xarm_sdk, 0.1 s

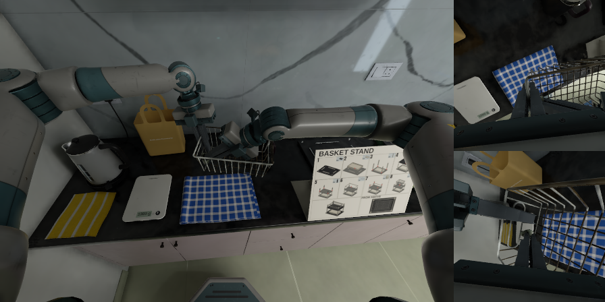R 524 61 1097, 16 71 -68, -5 -68 -73, 3. L 575 79 1093, -10 -18 -98, -16 -97 19, 5. Base. Head 0 46. Camera 138 0 1531, 69 0 -72, 0 -100 0
right.set_servo_cartesian([523.7, 61.2, 1097.0, -133.1, -4.5, -8.7])
right.set_gripper_position(19)
left.set_servo_cartesian([575.4, 78.5, 1092.8, 168.8, 3.7, -10.1])
left.set_gripper_position(36)
base.move(0.0, 0.0, 0.0)
head.move(-0.1, 45.9)

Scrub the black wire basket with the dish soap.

right.set_servo_cartesian([532.3, 30.8, 1085.7, -144.4, -3.7, -9.4])
right.set_gripper_position(0)
left.set_servo_cartesian([577.9, 77.4, 1094.9, 170.0, -0.1, -10.5])
left.set_gripper_position(0)
base.move(-0.1, -0.1, 0.0)
head.move(-0.2, 45.9)
